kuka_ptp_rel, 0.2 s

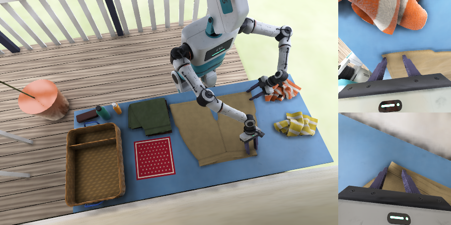R joints 83 4 -107 44 -115 49 60, 748 -90 20, 60 -4 -80, -7 -100 0, 53. L joints 77 53 -91 97 108 -70 -75, 423 172 19, -17 -43 -88, 93 -37 0, 57. Torso joints 328. Base. Camera 673 -656 1296, -33 17 -93, 52 85 -3

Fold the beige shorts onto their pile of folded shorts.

R: PTP_REL {A1 0.15, A2 0.42, A3 -0.20, A4 0.75, A5 -0.48, A6 -0.06, A7 0.65}
R: GRIP(43.3)
L: PTP_REL {A1 -0.03, A2 -0.21, A3 0.07, A4 -0.37, A5 0.08, A6 -0.07, A7 -0.15}
L: GRIP(47.5)
